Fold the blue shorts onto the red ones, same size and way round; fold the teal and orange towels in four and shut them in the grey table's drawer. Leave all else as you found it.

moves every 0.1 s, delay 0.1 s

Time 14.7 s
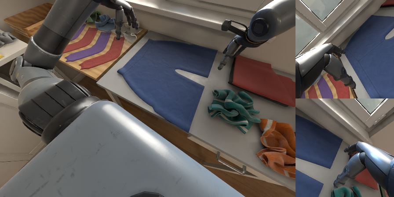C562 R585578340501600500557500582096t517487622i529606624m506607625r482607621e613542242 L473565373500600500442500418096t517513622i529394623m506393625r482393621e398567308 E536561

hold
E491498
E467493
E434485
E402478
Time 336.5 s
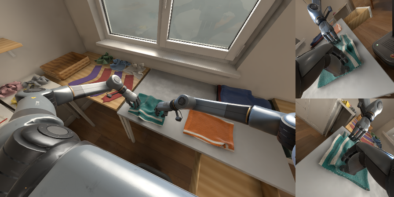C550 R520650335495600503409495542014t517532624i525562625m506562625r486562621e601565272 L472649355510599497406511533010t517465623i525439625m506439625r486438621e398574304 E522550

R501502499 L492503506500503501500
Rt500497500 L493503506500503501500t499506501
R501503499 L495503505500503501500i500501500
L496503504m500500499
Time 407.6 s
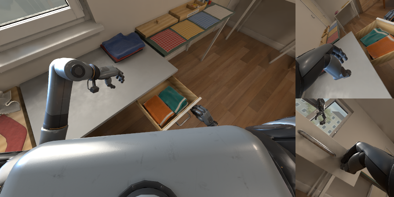C564 R579670308445547569471412537003t517537624i524556624m506556624r486557621e616583259 L455613326504600505433507426034t517479624i526428625m506428625r485428621e405611239 E495564

hold
hold
hold
R499500501
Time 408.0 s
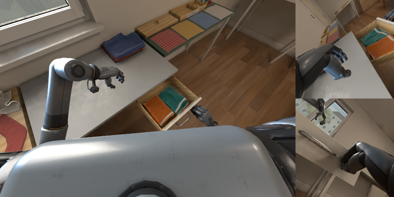C564 R580671308445547569470412537004t517537624i524556624m506557625r486557621e616583259 L455613326504600505433506426034t517479624i526428625m506428625r485428621e405611239 E495564

R497500503i500502501
R495500507
R491500512
R487501516
R485501519i500505502
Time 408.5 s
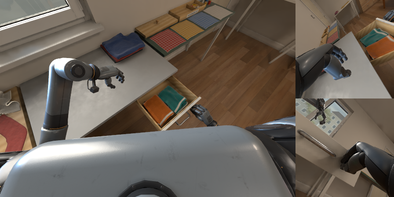C564 R578670310446547569471412537001t517537624i524554624m506555623r486557621e616583260 L455613326504600505433507426034t517479624i526428625m506428625r485428621e404611240 E495564

R484501520i501506502m500503502
R485501520500500500500i501507502m500504502 L498501501
R485501520i501508502
R485501520m500505502
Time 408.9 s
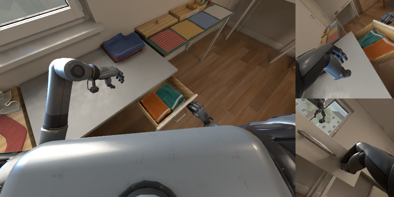C564 R573670316445547569471412537002t517537624i524554624m506555624r486557621e615584262 L455613326504600505433507426034t517479624i526428625m506428625r485428621e405611239 E495564

R486501520i501509502 L500500502
R487501519 L501500502
R487500519i501509503m500505502
R486500520i501509503 L500501501
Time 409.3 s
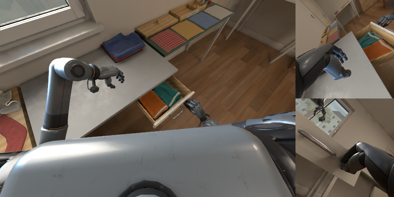C564 R569671321445547569471412537003t517537624i524555624m506556624r486557621e614585264 L455613326504600505433506426034t517479624i526428625m506428625r485428621e405611240 E495564

R486500521
R486500520i501510503m500505502
R486500520
R486500520
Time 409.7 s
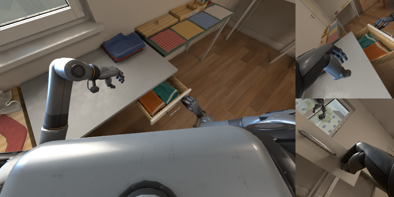C564 R564671327445547569471412537003t517537624i524556624m506557625r486557621e613586266 L455613326504600505433507426034t517479624i526428625m506428625r485428621e405611240 E495564

R486499520i501510503
R487499520
R487500521
R486500521i501511502
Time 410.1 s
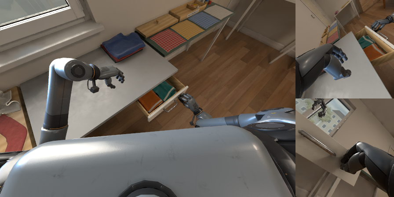C564 R560671333445547569470412537004t517537624i524556625m506557625r486557621e611587268 L455613326504600505433507426034t517479624i526428625m506428625r485428621e405611240 E495564

R486499521m500504501
R487499520i501511502
R487499520
R487499520i501511503
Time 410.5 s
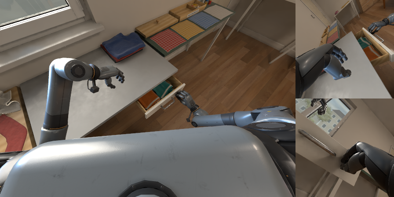C564 R555671338445547569470412537004t517537624i524556624m506557624r486557621e609589270 L455613326504600505433507426034t517479624i526428625m506428625r485428621e405611239 E495564

R487499521
R487499521m500504502
R487499520i501511503
R487499520
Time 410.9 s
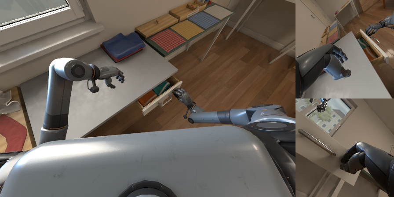C564 R551671343445547569470412537004t517537624i524557624m506558624r486557621e606591273 L455613326504600505433507426034t517479624i526428625m506428625r485428621e405611240 E495564

R487499521i501511503
R487499521500501501500
R487499520i501512503
R488499519m500503501
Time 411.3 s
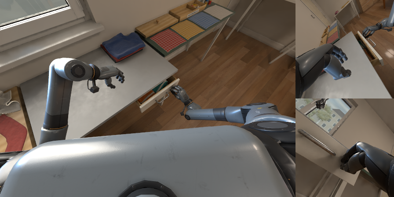C564 R546671349445547569471412537005t517537624i524557624m506558625r486557621e603593275 L455613326504600505433507426034t517479624i526428625m506428625r485428621e405611240 E495564

R489498518
R491498515m500502501
R493499513
hold
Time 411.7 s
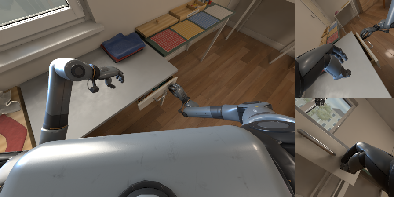C564 R543671354445547569471412537004t517537624i524557624m506558625r486557621e601594277 L455613326504600505433507426034t517479624i526428625m506428625r485428621e405611239 E495564

hold
hold
R497499508m500502501
R495499510
R494499511m500501501
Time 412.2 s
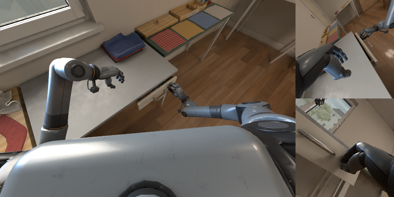C564 R542671355445547569471412537004t517537624i524557624m506558625r486557621e600594278 L455613326504600505433507426034t517479624i526428625m506428625r485428621e405611240 E495564

R494499511i501513503
R494499511
R494499512
R494499512
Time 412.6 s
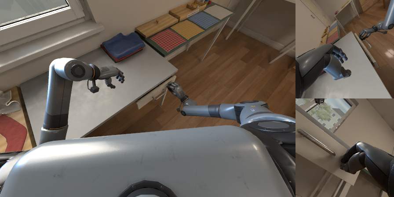C564 R541671357445547569471412537004t517537624i524557624m506557625r486557621e599595278 L455613326504600505433507426034t517479624i526428625m506428625r485428621e405611240 E495564

R494499512
R494499511
R494499511
R494499512
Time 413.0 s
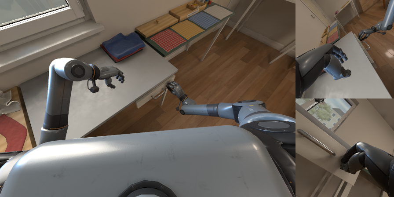C564 R539671358445547569471412537004t517537624i524557624m506557625r486557621e598595279 L455613326504600505433507426034t517479624i526428625m506428625r485428621e405611239 E495564

R494499512
R494499511i501514503
R494499511m500501500
R495499510
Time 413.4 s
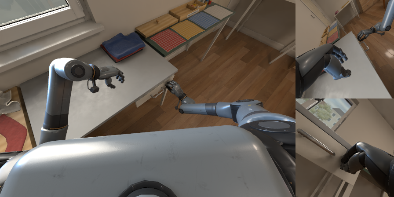C564 R537671361445547569471412537004t517537624i524557624m506557625r486557621e597596280 L455613326504600505433507426034t517479624i526428625m506428625r485428621e405611239 E495564

R495499510
R495499510
R495499510i501514504
R495499510
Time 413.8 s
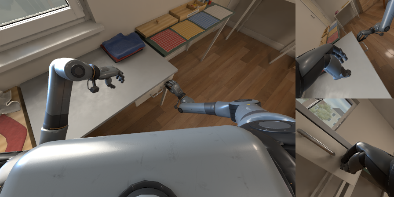C564 R536671362445547569471412537004t517537624i524556624m506557625r486557621e595597281 L455613326504600505433507426034t517479624i526428625m506428625r485428621e405611240 E495564

R495499510
R495499509i501515503m500499500
R496499509
R495499509
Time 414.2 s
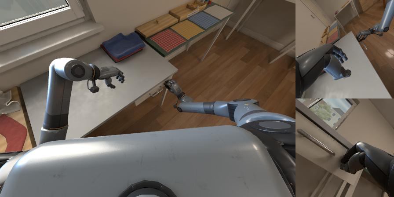C564 R535671363445547569471412537004t517537624i524556625m506558625r486557621e595597281 L455613326504600505433507426034t517479624i526428625m506428625r485428621e405611240 E495564

R495499510
R495499510i501516502
R496499509
R496499509
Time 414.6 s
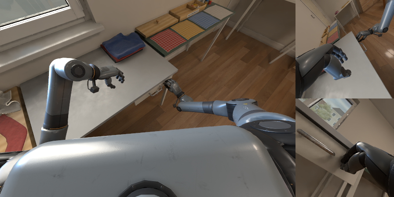C564 R534671365445547569471412537004t517537624i524556624m506557625r486557621e594597282 L455613326504600505433507426034t517479624i526428625m506428625r485428621e405611240 E495564

R495499510
R495499510m500501500
R494499511
R494499512i502517504m500503501
R500501501500500500500i502518505
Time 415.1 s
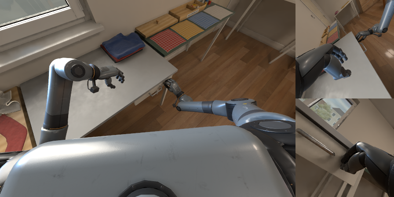C564 R534671365445547569471412537002t517537624i524555623m506555623r486557621e593598283 L455613326504600505433507426034t517479624i526428625m506428625r485428621e405611240 E495564

R501501502i502519505m500504502
hold
Rm500499500
R496498505i501514503
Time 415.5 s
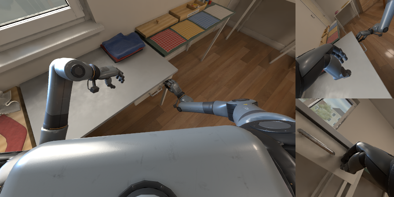C564 R535671364445547569471412537006t517537624i525560625m506558625r486557621e594597281 L455613326504600505433506426034t517479624i526428625m506428625r485428621e405611239 E495564

Ri501513503
R498498504i501513502
R501498501500501500500i501513502 L500500501
R505498496
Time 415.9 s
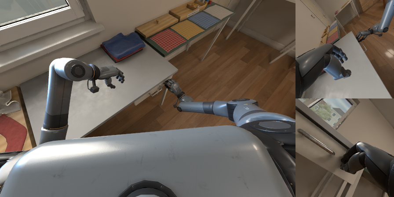C564 R535671364445547569471412537005t517537624i525560626m506557625r486557621e594597281 L455613326504600505433506426034t517479624i526428625m506428625r485428621e405611239 E495564

R509498488i501510502 L500499499
R512498484i500503500 L501498499
R509499488i499490498
R503499496i499488497
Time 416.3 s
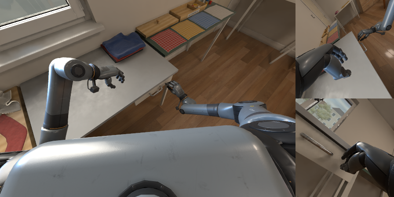C564 R540670359446547569471412537010t517537624i526570627m506557625r486557621e598596278 L455613326504600505433506426034t517479624i526428625m506428625r485428621e405611239 E495564

Ri499490498
hold
R501500498t500497500i500501500m500504500r500503500 Lt500503500i500497500m500496500r500496500
R508500488t500491500i501508500m500509500r499509500 L500499498t500509500i501491500m500491500r499491500
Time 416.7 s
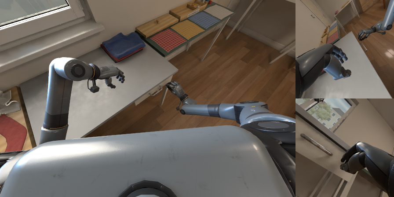C564 R540670358445547569471412537005t517537624i524558625m506557625r486558621e599595278 L456613326504600505433506426034t517479624i526428625m506428625r485428621e405611239 E495564

R515500479500499500500t500486500i501513500m500514500r499510500 L500498498t500514500i501486500m500486500r499486500
R517497477499499499500t500483500i502516500m500515500r499513500e516488492 L500497498t500517500i502483500m500483500r499483500
R515494480497500498500t500482500i502517500m500517500r499515500 Lt500518500i502483500m500482500r498482500
R513491482496500498500t500481500i502518500m500518500r498520500 L500498499t500518499i501486501m500482500r499486500
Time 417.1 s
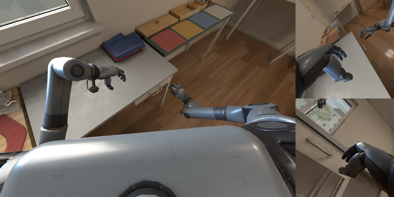C564 R545669351445548569470412537030t517524624i526570625m506570625r486568621e604592275 L455612325504600505433507426061t517492624i527414625m506414625r484414621e405611239 E495564

R512488483496500497500t500481500i502518500m500519500r498517501 Lt500516498i501489500m500485500r499488500
R511485484496500497500t500481500i502518500m500519500r498518500 L500498499i501492498
R511484485497500497500t500482499i502516499m500518500r499516500 L500498499i501494499r499493500
R511483486497500497500t500487497i501512498m500514499r499516499
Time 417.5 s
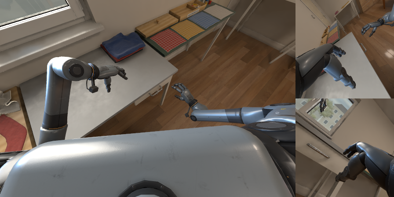C564 R551664343448555565466417543083t517497624i528597625m506596625r483593622e613583270 L456611325504600505433507426096t517512622i529398625m506394625r482397621e405611240 E495564

R510481487497500498500t500493498i501507498r499511500 L500499499
R509480488497500498500 L500498499
R508480489497500498500m500501500r500502500
R507481490497500498500 L500499500
